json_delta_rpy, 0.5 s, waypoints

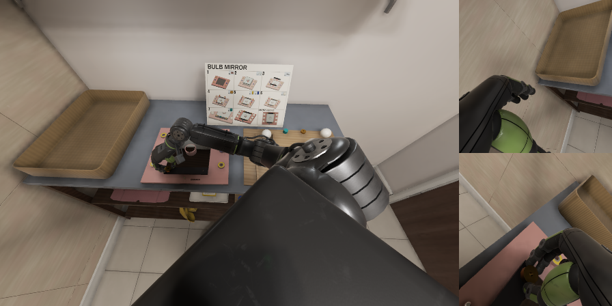R 491 -84 43, 1 2 -100, 51 86 2, 18, tips 13 30 124, 24 64 125, 6 61 125, -10 40 64, -21 40 58. L 442 274 450, 0 0 -100, -100 0 0, 96, tips 15 12 123, 21 -106 124, 4 -106 125, -13 -107 122, -28 -104 102. Base. Head -44 55. Camera 75 -49 619, 41 -40 -82, -69 -72 0

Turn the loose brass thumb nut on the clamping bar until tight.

{"right": {"position": {"x": -1.5, "y": 0.6, "z": 0.0}, "rotation": {"roll": 0.0, "pitch": 0.1, "yaw": -18.4}, "grip": 0.02, "thumb": {"thumb_x": 5.7, "thumb_y": 28.5, "thumb_z": -10.9}, "index": {"index_x": -3.1, "index_y": -15.8, "index_z": -5.9}, "middle": {"middle_x": -0.6, "middle_y": -12.9, "middle_z": -6.8}, "ring": {"ring_x": 0.1, "ring_y": 0.0, "ring_z": -4.5}, "little": {"little_x": 0.2, "little_y": 0.7, "little_z": -3.5}}, "left": {"position": {"x": -0.3, "y": -0.1, "z": 0.2}}, "base": {"forward": -0.1, "left": 0.1, "turn_left": 0.0}, "head": {"pan": 0.1, "tilt": 0.0}}
